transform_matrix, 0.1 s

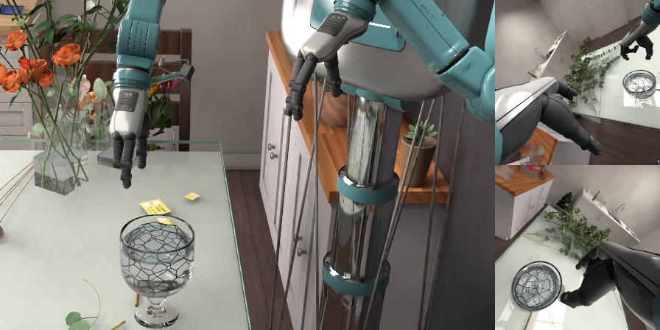R 490 -179 290, -4 5 -100, 89 45 -1, 38, tips 15 10 124, 15 82 125, 6 44 75. L 345 74 455, 0 0 -100, -100 0 0, 96, tips 15 12 123, 21 -106 124, 4 -106 125. Camera 1351 728 927, -71 -55 -44, -63 77 6
right matrix: -0.447 0.894 -0.036 0.490 0.892 0.449 0.053 -0.179 0.064 -0.009 -0.998 0.290; gripper: 0.038; thumb: 0.015 0.010 0.124; index: 0.015 0.082 0.125; middle: 0.006 0.044 0.075
left matrix: 0.000 -1.000 0.000 0.345 -1.000 0.000 0.000 0.074 0.000 0.000 -1.000 0.455; gripper: 0.096; thumb: 0.015 0.012 0.123; index: 0.021 -0.106 0.124; middle: 0.004 -0.106 0.125

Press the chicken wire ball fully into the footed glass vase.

right matrix: -0.447 0.893 -0.040 0.500 0.892 0.449 0.053 -0.200 0.065 -0.012 -0.998 0.299
left matrix: 0.001 -1.000 0.000 0.345 -1.000 -0.001 0.000 0.074 0.000 0.000 -1.000 0.455
